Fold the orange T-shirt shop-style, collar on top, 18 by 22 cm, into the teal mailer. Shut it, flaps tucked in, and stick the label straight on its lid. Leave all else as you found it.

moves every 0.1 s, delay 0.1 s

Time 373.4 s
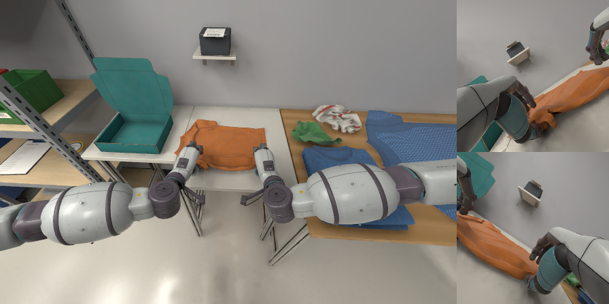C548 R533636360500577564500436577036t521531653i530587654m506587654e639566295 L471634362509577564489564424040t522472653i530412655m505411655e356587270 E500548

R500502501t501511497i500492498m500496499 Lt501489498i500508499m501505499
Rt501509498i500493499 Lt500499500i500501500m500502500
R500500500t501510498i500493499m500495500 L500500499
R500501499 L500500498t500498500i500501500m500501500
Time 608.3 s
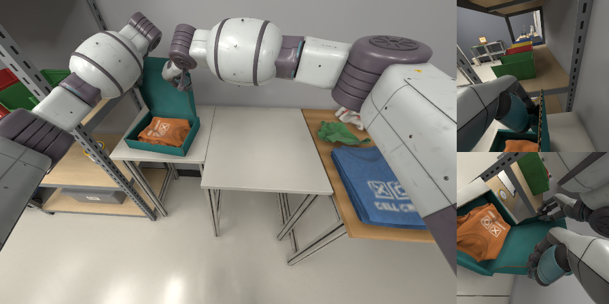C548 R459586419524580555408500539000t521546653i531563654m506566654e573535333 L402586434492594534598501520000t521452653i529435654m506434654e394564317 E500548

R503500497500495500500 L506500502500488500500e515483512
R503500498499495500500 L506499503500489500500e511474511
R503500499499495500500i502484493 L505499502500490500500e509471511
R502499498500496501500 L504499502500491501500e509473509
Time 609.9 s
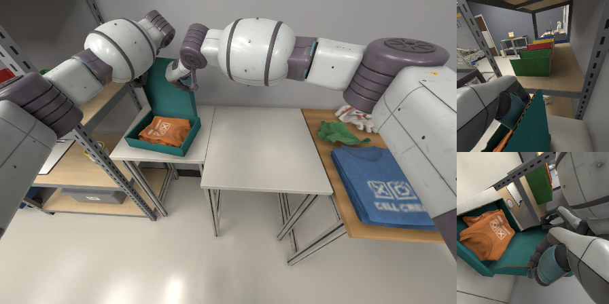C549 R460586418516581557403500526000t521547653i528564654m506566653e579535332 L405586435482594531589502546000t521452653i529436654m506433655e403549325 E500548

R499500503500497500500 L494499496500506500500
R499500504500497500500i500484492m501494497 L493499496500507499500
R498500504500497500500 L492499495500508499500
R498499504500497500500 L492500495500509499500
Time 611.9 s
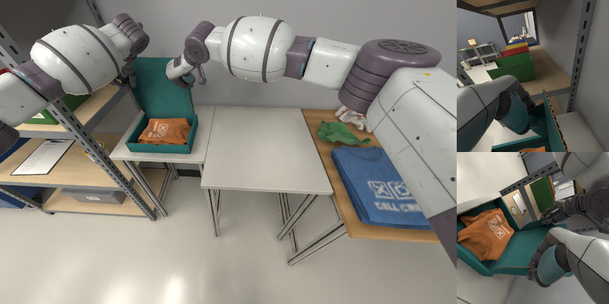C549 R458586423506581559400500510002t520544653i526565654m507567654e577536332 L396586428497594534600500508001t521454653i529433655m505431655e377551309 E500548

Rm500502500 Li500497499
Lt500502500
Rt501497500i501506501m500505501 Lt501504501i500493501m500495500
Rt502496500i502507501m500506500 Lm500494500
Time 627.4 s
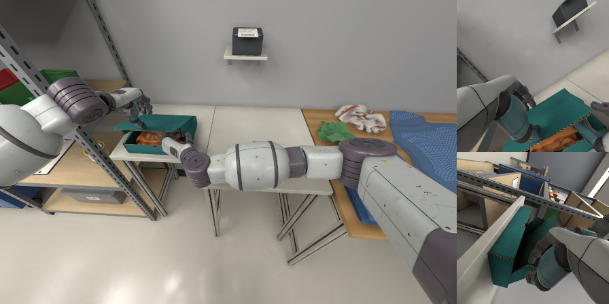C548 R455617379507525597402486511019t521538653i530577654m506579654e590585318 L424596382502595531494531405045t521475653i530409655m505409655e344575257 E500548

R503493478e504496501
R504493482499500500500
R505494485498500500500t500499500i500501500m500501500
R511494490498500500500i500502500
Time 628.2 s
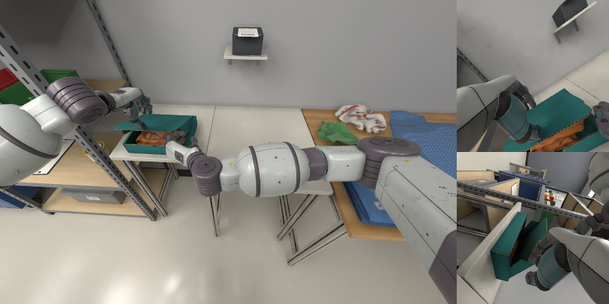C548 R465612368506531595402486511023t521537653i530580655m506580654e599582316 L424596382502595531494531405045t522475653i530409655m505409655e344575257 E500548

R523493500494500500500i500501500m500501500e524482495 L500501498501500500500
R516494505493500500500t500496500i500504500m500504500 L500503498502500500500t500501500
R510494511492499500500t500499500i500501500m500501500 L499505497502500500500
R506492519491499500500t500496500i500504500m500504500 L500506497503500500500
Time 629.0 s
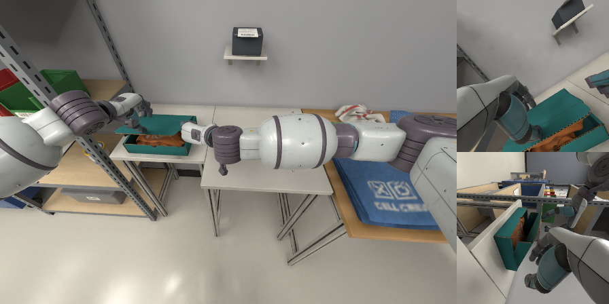C548 R476607380505551586401489512034t522531653i530585655m506586654e611566316 L424600380502593537494537407045t522475653i530409655m505409655e342575252 E500548

R502493542489499501500t500499500i500501500m500501500e494467510 L499510494505500499500
R502496541489499500500t500496500i500504500m500504500e492468510 L499513494505500500500
R501495539490499500500t500499500i500501500m500501500e489468510 L499512494506500500500
R498497537490499501500t500496500i500504500m500503500e484469511 L500514494506501500500t500501500
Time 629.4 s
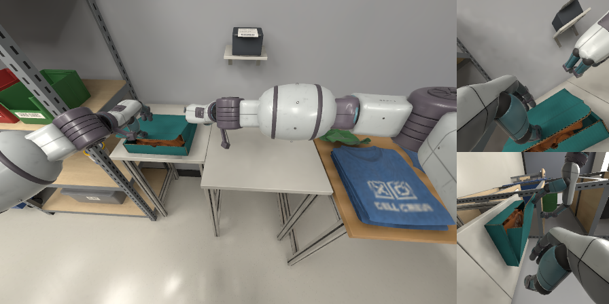C548 R477606396504563577401490512040t521528653i530589655m506589654e609552320 L423604378502590544495544410045t521475653i530409655m505409655e341576247 E500548

R493499536489499501500t500499500i500501500m500501500e478468513 L500514494507501500500
R487499537489499501500t500496500i500503500m500504500 L499513494507500500500
R481502538489499500500t500499500i500500499m500501500 L499514495506500499500
R477501539490499500500t500496500i500503500m500503500 L499513496506500499500
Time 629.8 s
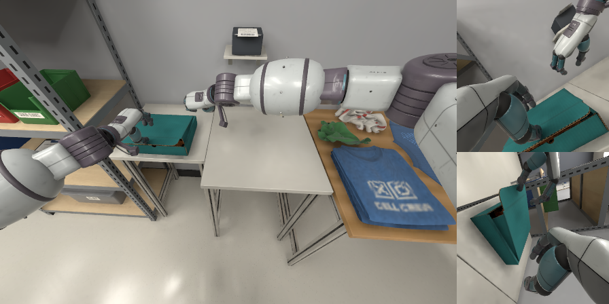C548 R473606411502574567401491512045t521525653i530591655m506592654e600539326 L423608376503585552495552415045t521475653i530409655m505409655e340578241 E500548

R474502538490499500500t500499500i500501500m500501500e449477514 L500514495506500500500
R472504535490499501500t500496500i500504500m500504500e449493512 L500514496506500500500
R471505531491500501500t500499500i500501500m500501500 L500513496506500500500
R471507526493500501500t500496500i500504500m500503500 L500513497505500499500
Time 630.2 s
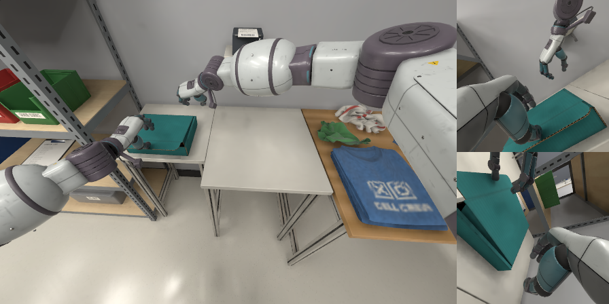C548 R462608426501583556401493512051t521523653i530594654m506595655e579531332 L423614375503581559495559419045t521475653i530409655m505409655e341582237 E500548

R471507521494500500500t500493500i500506500m500506500 L500511497505500499500
R471509516495500500500t500490500i500510500m500509500 L500510498504500500500t500501501
R469511513497500500500t500490500i500509500m500509500 L500509498504500500500
R467515511498500500500i500506500m500506500e455520499 L500507498503500500500
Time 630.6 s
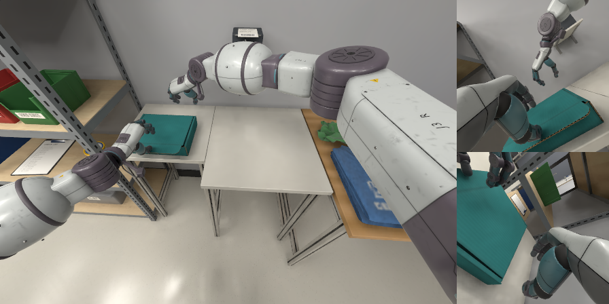C548 R450611434500588548401494512067t521515653i530602655m506602655e561540334 L423618374504577564495564423045t521475654i530409655m505409655e342587233 E500548

R465516510498500500500e450520497 L500507498502500500500
R466518509498500500500e449526493 L500504499502500500500
R469518508498500500500e449526490 L500503500t500502500
R477520505
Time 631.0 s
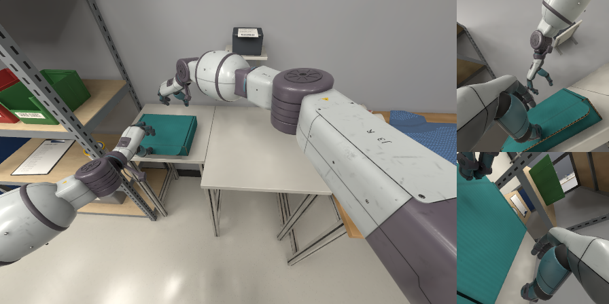C548 R436617438500590544401494512075t521510653i530606655m506606655e541549333 L423619373504575567496567426044t521473654i530409655m505409655e343590230 E500548

R485518503500500500500 Lt500503500
R493516502 Lt500504500
R498514501
R499515499 Lt500504500
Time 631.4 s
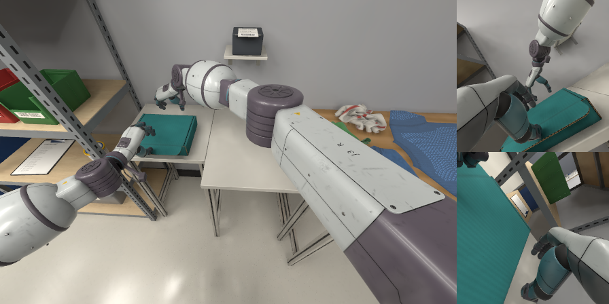C548 R430624439500590544401494511075t521510653i530606655m506606655e527556329 L423619373504575567496567426044t521474653i530409655m505409655e343591230 E500548

R500515499 Lt500504500
R500513499 Lt500504500
R500511499
R500509499 Lt500505500
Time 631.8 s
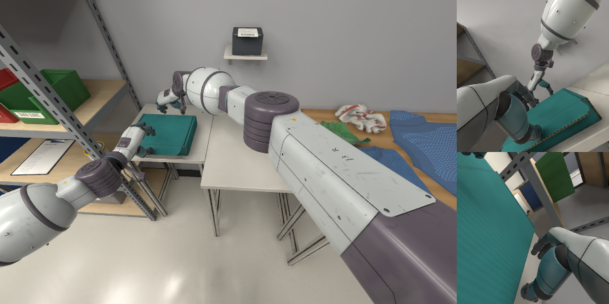C548 R430629438500590544401494512075t521510653i530606655m506606655e526559328 L423619373504575567496567426044t521474653i530409655m505409655e343591230 E500548

R500506499
hold
R500501500
Lt500505501
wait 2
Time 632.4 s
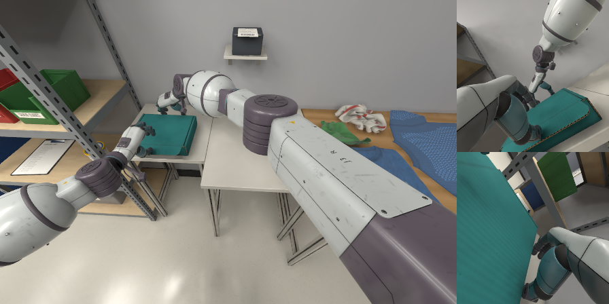C548 R430632438500590544401494512075t521510653i530606655m506606655e525561328 L423619373504574567496567426045t521474653i530409655m505409655e343591230 E500548

L499504498501500500500
L499506497e500502495
L499508497502500500500t500505501e502505494
L499507498503500500500t500506501e504509493
L500508500504500500500e506513492
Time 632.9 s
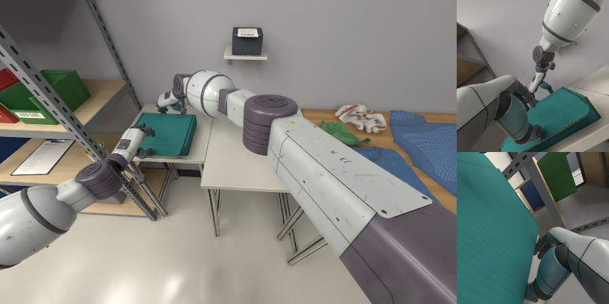C548 R430632438500590544401494512075t521510653i530606655m506606655e525561328 L423620372504573568496568427044t522474653i530409655m505409655e344591229 E500548

L500509501505500499500e508516492
L500509501505500499500t499508501
L500510501505500500500t500509501
L500510503505500500500t500511502
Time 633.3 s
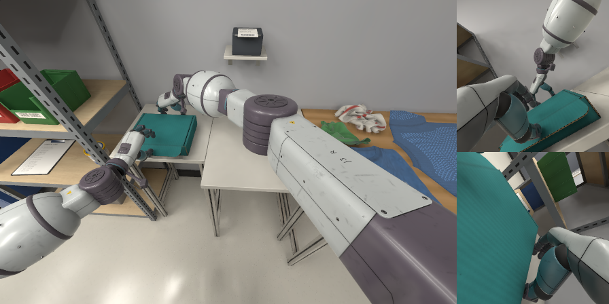C548 R430632438500590544401494512076t521510653i530606655m506606655e525561328 L423621372505569572496573431041t521471653i530409655m505409655e346596226 E500548

R500501501 L500510504504500500500t500512502
L500510503504499500500
L500509503505499500500t500513501
L500510503505500500500t500514501
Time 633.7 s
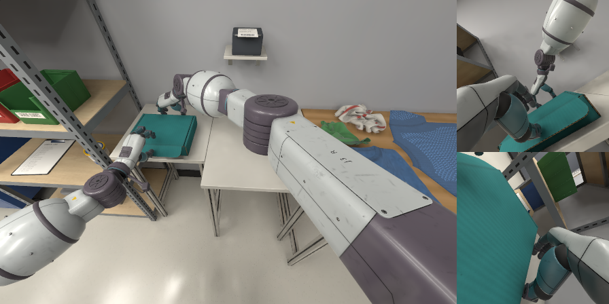C548 R430632438500590544401494512076t521510653i530606655m506606655e525561328 L423622372504564576496577436042t521472653i530409655m505409655e349601223 E500548

L500509504505500500500t501514501
L499509504505500500500t501515501
L500509505504500499500t501514501
Rt501500500 L500507504504500499500
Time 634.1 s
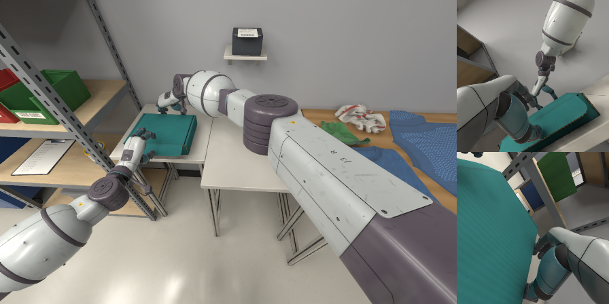C548 R430631438500590544401494512076t521510653i530606655m506606655e525561328 L423624373504559581496581441046t521475654i530409655m505409655e353608220 E500548

L500507504504500500500
L500507505504500500500
Lt500510500
Rt501499500 L500504506503499500500t500508500
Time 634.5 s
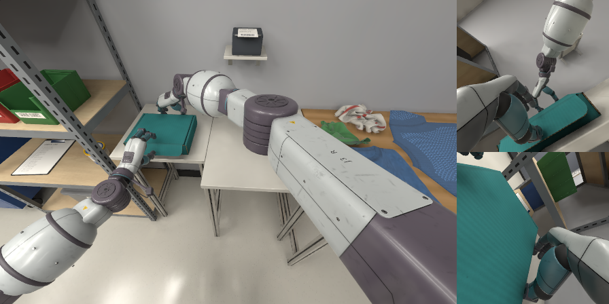C548 R430631438500590544401494512075t521510653i529606655m506606655e525561328 L423624374505555583497583445048t522477654i530409655m505409655e357613217 E500548

L500503506
Rt502499500 L500503506t500505500
L500502506t500504500e503503503
L500501506t500502500
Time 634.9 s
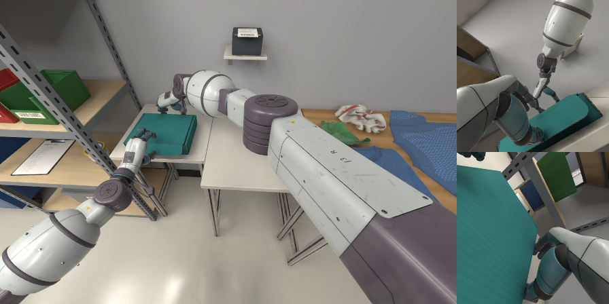C548 R430631438500590544401494512076t521510653i529606654m506606655e525561328 L423624374504554584497584446051t521481653i530409655m505409655e359615217 E500548

Ri501501500 L500499505t500500501
L500498505t501498501
L499497505t501496500
L499496505t501494500
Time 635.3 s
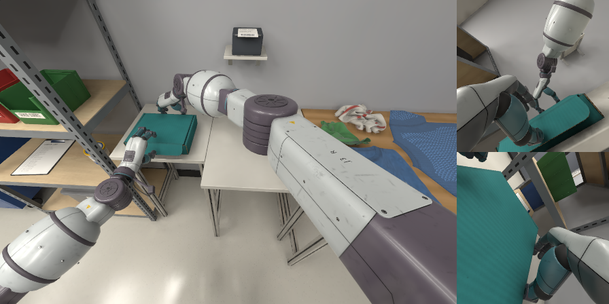C548 R430631438499590544401494512076t521510653i529606654m506606655e525561328 L423623375504554584497584446053t521483654i530409655m505409655e358614218 E500548

L500494505t501492499
Rt503500500 L500493506500500500500t500492500
L500493506t500492499
Ri502500501 L499495505
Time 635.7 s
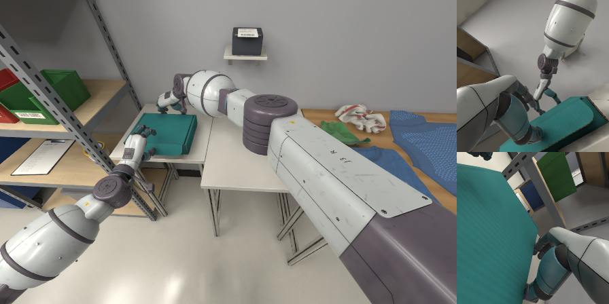C548 R431631438499590544401494512076t521510653i529606654m506606655e525561328 L423621376504554584497584446048t522478654i530409655m505409655e357613220 E500548

L500497504500500500500
Lt500499500
hold
Lt500501500
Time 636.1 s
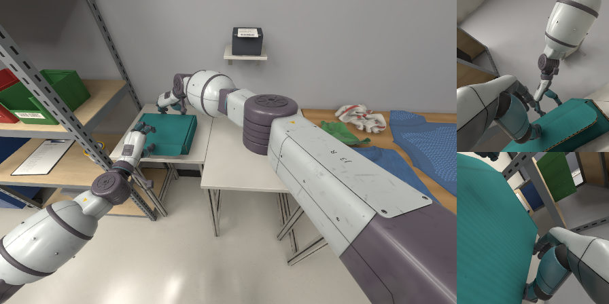C548 R430631438499590544401494512076t522509653i531607655m506606655e525561328 L423619377504555584497584445042t522472653i530409655m505409655e356611222 E500548

Ri500499499 Lt500502501
Lt500503501
Rt501500500
L500500500t500506500i500498500m500498500
L500498499t500507500
L500496497t500507500
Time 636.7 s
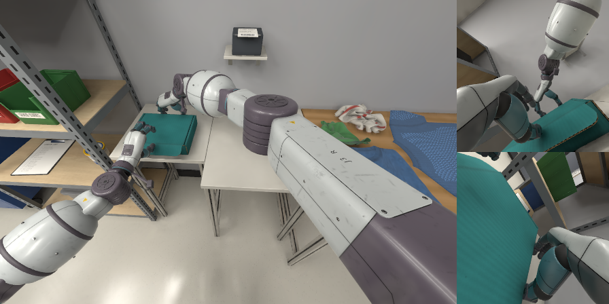C548 R430631438499590544401494512076t522509653i530606654m506606655e525561328 L423619377504555584497584446045t522474653i530408655m505408655e356612222 E500548

L500495495500499500500t500507500i500498500m500498500
Ri500501500 L500496494t500503500i500498500
Rt500501500 L499499493t500502500i500496500m500496500e496495495
L499501491e496496493
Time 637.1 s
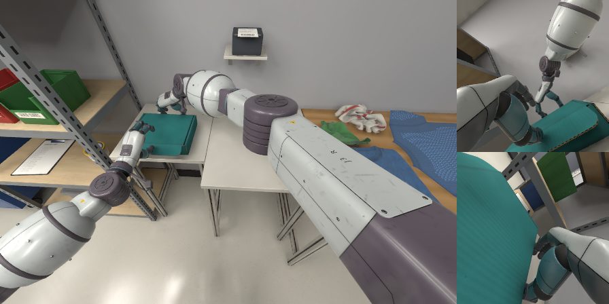C548 R430632438499590544401494512076t522509653i530606654m506606655e525561328 L423617375504555584497584446054t521481653i530406655m505405655e355610221 E500548

L499501489t500503500i500496500m501496500e497497491
L500502489t500502500i500498500e498498490
L499502491t500504500i500496500m500496500e499498491
L500504492e500500492
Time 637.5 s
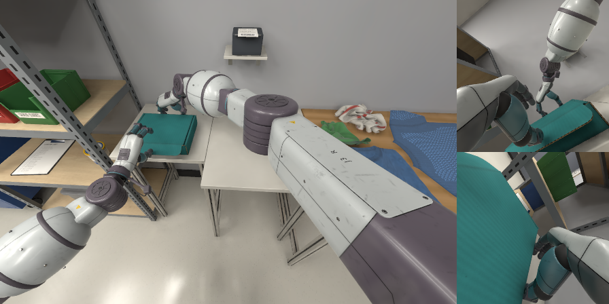C548 R430632438499590544401494512076t521510653i530606654m506606655e525561328 L423618371504555584497584445061t521483653i530402655m506401655e354609217 E500548

L500506493e501502492
L500508494e503504493
L500509495e504505493
Ri501500501 L500510496e504505494
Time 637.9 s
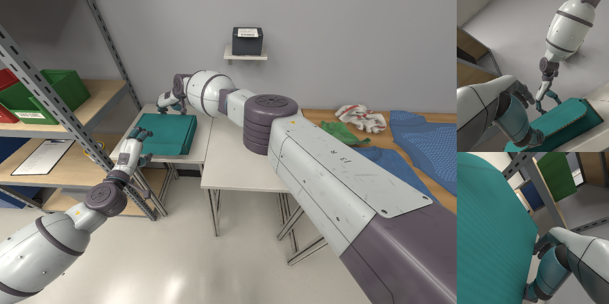C548 R430632438499590544401494512076t521510653i530606654m506606655e525561328 L423620368504555584497584446065t521485653i530399655m506399655e354609214 E500548

L500509498
L499505499
hold
Ri500499500
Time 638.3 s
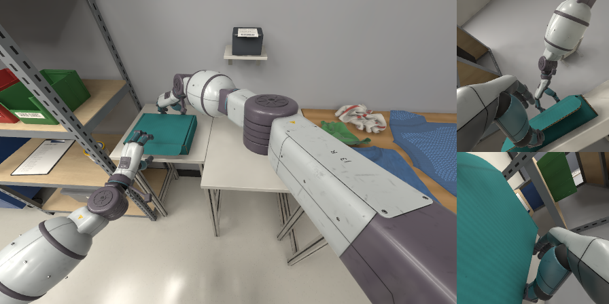C548 R430632438499590544401494512076t521510653i530607655m506606655e525561328 L423623367504554584497584446066t521485653i530399655m506399655e356611212 E500548

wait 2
L500501501
Ri500499499 L500501503
L500501504
Rt500500501 L500500506
L501500506
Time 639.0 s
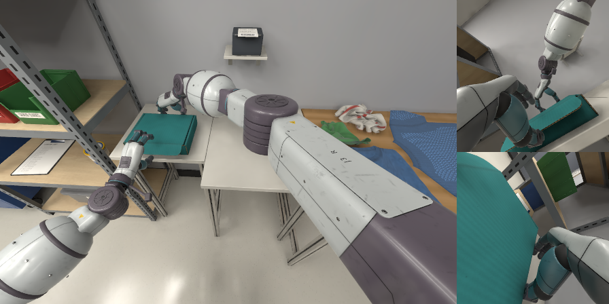C548 R430632438499590544401494512076t521510653i529606654m506606655e525561328 L423623368504554584497584446066t521485653i530399655m506399655e356612212 E500548

Ri501500500 L501500506
Rt501500500 L500500505
Ri500498501m500499500 L500499505
Rt501504500i500496501m500498500 L500499505
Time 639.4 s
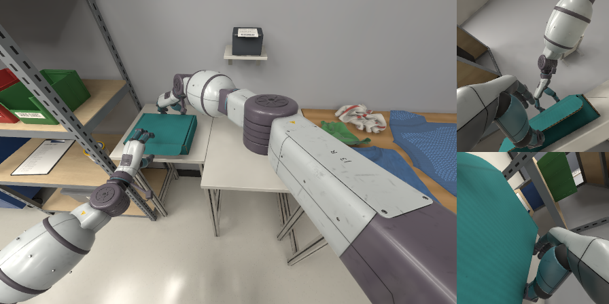C548 R430632438500590544401494512076t521509654i530606654m506606655e525561328 L423623370504555584497584445067t521487653i530399655m506399655e356612214 E500548

Rt501507499i500494500m500497499 L500498505t501497500
Rt501506500 L500497505t501496500
Ri501498500 L500497505t501495500
Rt501501500i501500500m500501500 L500496506
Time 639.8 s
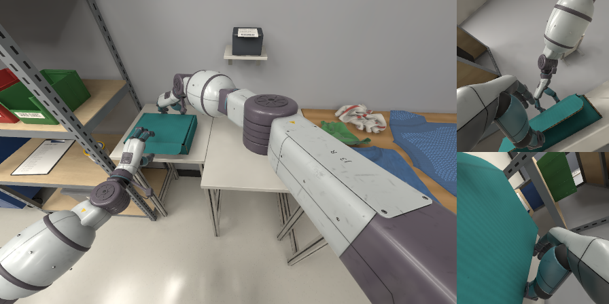C548 R430631438500590544401494512068t521514653i529602654m506603654e525561328 L423622372504555583497584445069t521488653i530399655m506399655e356612216 E500548

Rt501499500i501501500m500502501 L500495506t501494500
Rt501498500i501501500 L500495506
Rt500497499m500500501 L500496504t500499500e498498505
Rt500495500i500504500m500501500 L500495503t499502500e497496504
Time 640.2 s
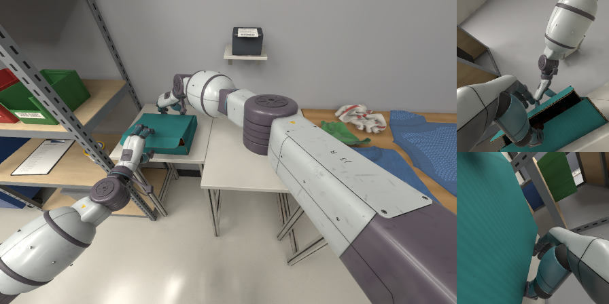C549 R430632438500590544401494512069t521514653i530603654m506605654e525561328 L423621374504555584497584445063t522483653i530399655m506399655e356612218 E500548

L500494502e498497504
Ri500504500 L500494503e499497504
Ri500501500 L500496503t500501500e498498504
L500495504e498497505
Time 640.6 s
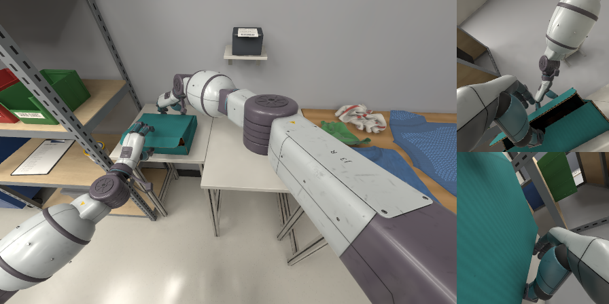C548 R430632438500590544401494512076t521510653i529607654m506606655e525561328 L423619375504555584497584445065t521484653i530399655m506399655e355610220 E500548

L501496504e498498505
L500494504e499497505
Ri501499500 L500495503e499498504
L500496502e499499503
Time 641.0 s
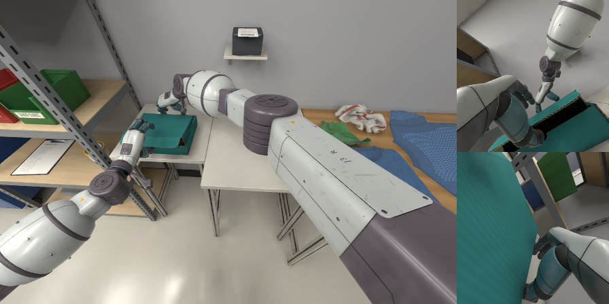C548 R430632438500590544401494512077t521509653i529607654m506606655e525561328 L423617376504555584497584445065t521485653i530399655m506399655e354609222 E500548

L500498502e499499502
L500499501e500499501
hold
hold
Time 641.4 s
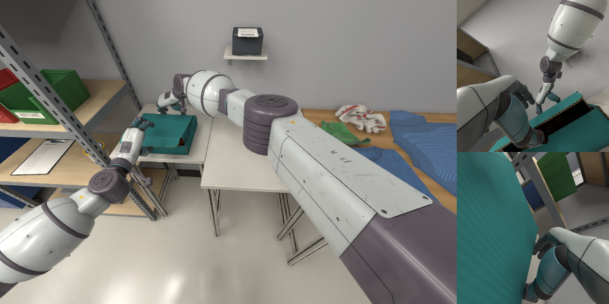C548 R430632438500590544401494512076t521509653i530607654m506606655e525561328 L423615377504554584497584446066t521485653i530399655m506399655e354609223 E500548

hold
L500501498501500500500t500498500i500502500m500502500
L500501496502500500500t500496500
L500502493504500499500t501487499i500508499m500504499
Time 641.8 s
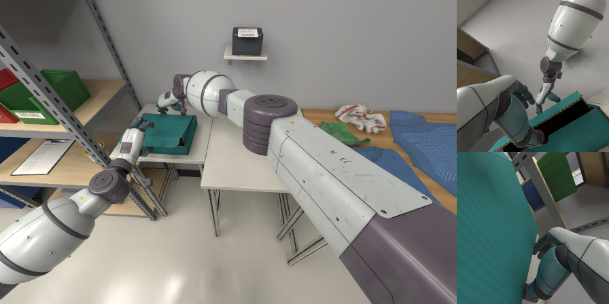C549 R430632438500590544401494512076t521509653i530607654m506606655e525561328 L423616377504554584497584446064t521484653i530400655m506399655e354609222 E500548

Ri500499501 L500502491506500499500t500498500i500502500m500503500
L500505488507500500500t500498500i500504500m500505500
L500505487508500500500t499499500i500504500m500505500e522525475
L500505487508500500500i500505500m500505500
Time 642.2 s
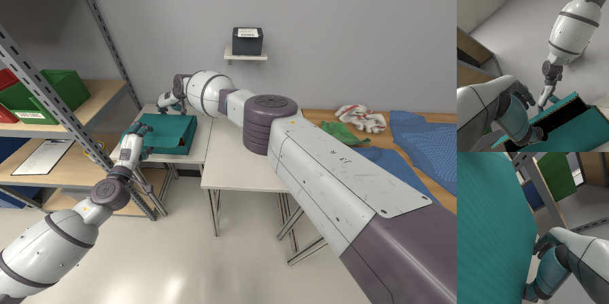C548 R430632438500590544401494512076t521509653i530606655m506606655e525561328 L423616373504547588498588453053t522479653i530405655m506404654e360616215 E500548

L500505488508500500500t500497500i500505500m500505500
Ri500499499 L499504489508500499500t500497500i500504500m500505500
L499505489507500499500t500497500i500505500m500505500e525520480
L499504489507500500500t500497500i500504500m500505500e518513483
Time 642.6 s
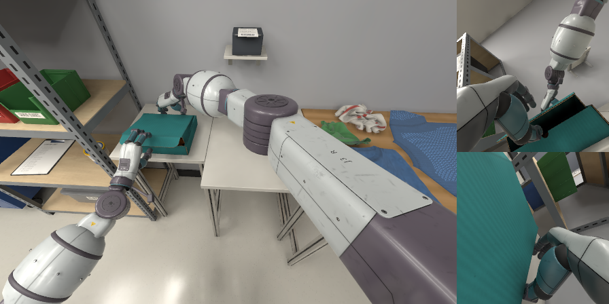C548 R430632438500590544401494512076t521509653i530606655m506606655e525561328 L423617368504537593499593464043t521475653i530411654m506411654e370625205 E500548

L500504488508500500500t500495500i500504500m500505500e510507487
L500504489508500499500t500497500i500504500m500505500e501500492
L500504490508500499500t500496500i500504500m500505500e495495496
L500502492507500500500t500497500i500504500m500504500e493493500
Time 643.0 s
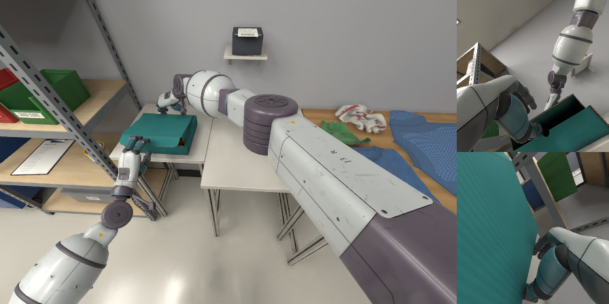C548 R430632438500590544401494512076t521509653i530606654m506606655e525561328 L422618363504526596499596474033t522471653i530416654m506417654e374629200 E500548

L500503493507500500500t500495500i500504500m500505500e494495501
Ri500501500 L499503495506500500500i500505500m500504500
L500503496506500500500t500495500i500505500m500505500
L500502497506500500500t500493500i500505500m500504500
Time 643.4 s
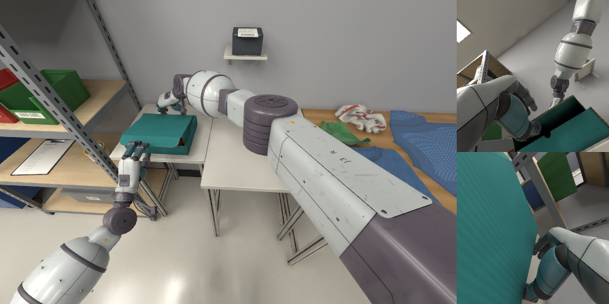C548 R430632438500590544401494512076t521509653i530606654m506606655e525561328 L422619360504517598499599483023t522466653i530422655m506423654e372627200 E500548

L500504498505500500500t500495500i500505500m500505500
L500503498505500500500t500496500i500505500m500504500
L500502498504500500500t500496500i500505500m500505500
Ri500501501 L500502499503500500500i500505500m500505500
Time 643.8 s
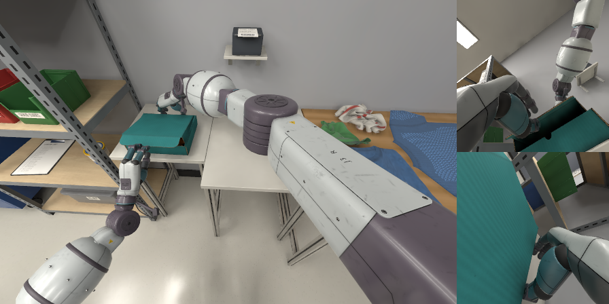C548 R430632438500590544401494512076t521509653i530606654m506606655e525561328 L422620359504510599499600491011t522460653i530428655m506428655e371626201 E500548

L500501500502500500500t499496500i500505500m500505500
Lt499496500i500505500m500505500
Lt500496500i500504500
Ri501499500 Lt500496500
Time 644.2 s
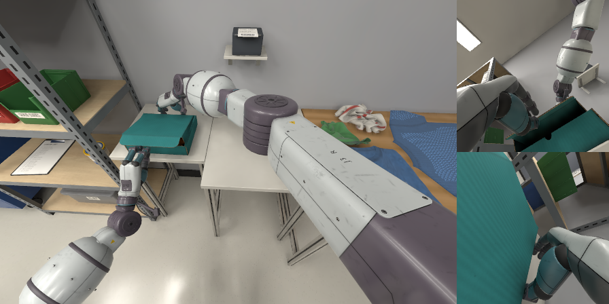C548 R430632438500590544401494512077t521509653i530607655m506606655e525561328 L422620359504507600499600493000t521455653i530434655m506435655e371626202 E500548

Lt500496500
Ri501499499 Lt500496500
Ri500499499 Li500503499m500501499
Lt501490496i500508497m500504498
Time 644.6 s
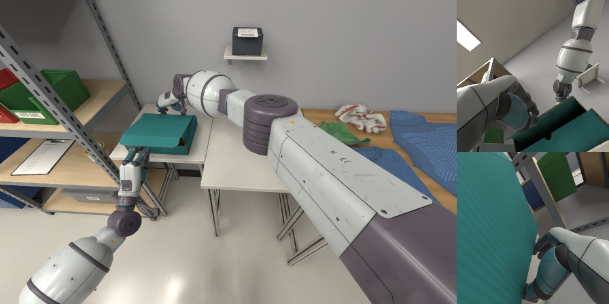C548 R430632438500590544401494512076t521509653i530606655m506606655e525561328 L422620359504507600499600493000t521451653i530435655m506436655e371626202 E500548

L500499501t502480492i499514494m501507497
L500497502t502487495i499510496m500504498
L500496504t501495499i499505498m500499500
L500497505t500501500i500501500m500498501
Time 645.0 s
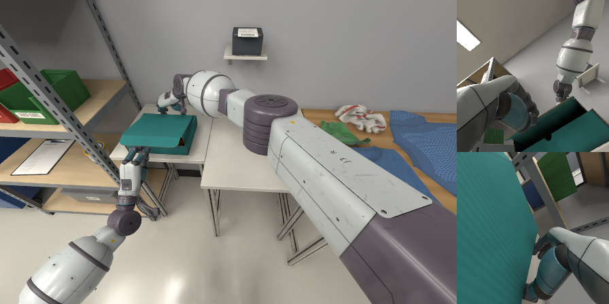C548 R430632438500590544401494512076t521509653i530606654m506606655e525561328 L422619360504507600499600493000t521449652i530436654m506439653e371626202 E500548

Ri500501500 L500499506
L500500506
L500500507
L500500508i500501499
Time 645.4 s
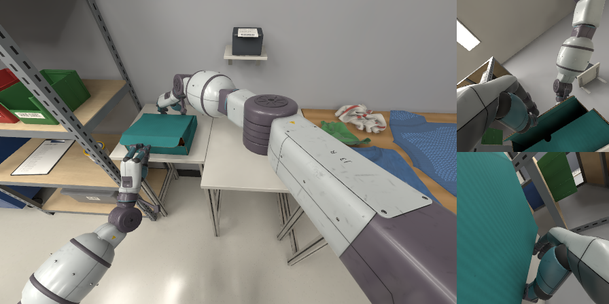C548 R430632438500590544401494512076t521509653i530606654m506606655e525561328 L422619362504507600499600493000t520451653i530436655m506437654e371627204 E500548

Ri500500501 L501500508
L501501507i500503499m500501500
L501501508t501496499i500505499m500502500
L500501509501500500500m500501500
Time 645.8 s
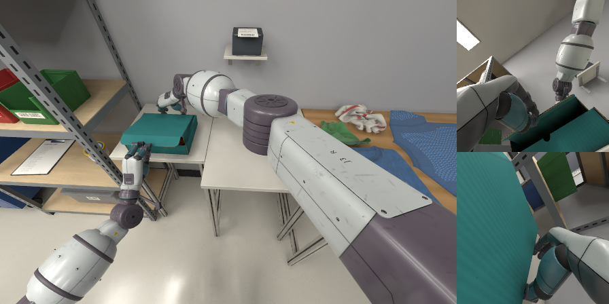C548 R430632438500590544401494512076t521509653i529607655m506606655e525561328 L423619365504507600499600493000t520451653i530437654m506438654e372628207 E500548

L500502509t501495499
Rt502501500 L500502510
Ri502500500 L500501510
Ri502500499 L500501510501500499500e505505508
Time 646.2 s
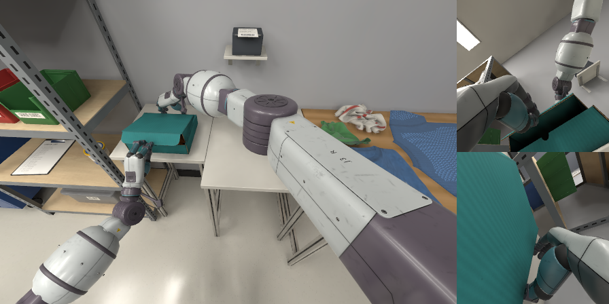C548 R431631438500590544401494512076t520510653i529607655m506606655e525561328 L423619368504506600499600494000t520451653i530438654m506438654e372628210 E500548

Rt503500500 L500502510e505505508
L500502510e504503509
Ri502500500 L500501510e502502509
Rt504499500 L500501510e502502509
